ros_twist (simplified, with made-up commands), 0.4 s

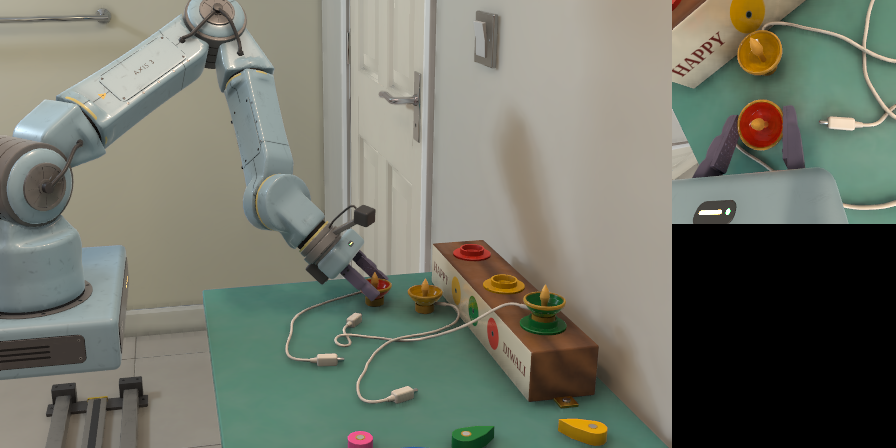R 551 -54 32, 67 -33 -66, -44 -90 0, 49. Camera 277 -1261 533, 17 94 -31, 98 -18 -1

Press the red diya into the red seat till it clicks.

twist: {linear: {x: 0.000, y: 0.000, z: 0.007}, angular: {x: 0.00, y: 0.00, z: 0.00}}
gripper: {position: 0.037}
